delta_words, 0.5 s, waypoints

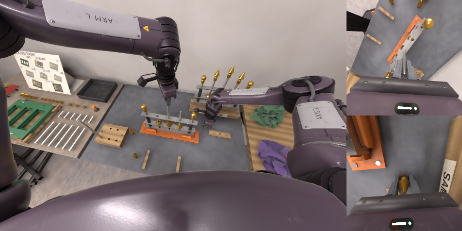R 222 707 386, 0 100 0, 19 0 98, 27. L -27 408 344, 0 100 0, -32 0 95, 11. Base. Camera 1581, 0 84 55, 100 0 0

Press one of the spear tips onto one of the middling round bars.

R up 1 near 1 close 27 L down 48 near 2 tipaway 0 close 11 B500500500
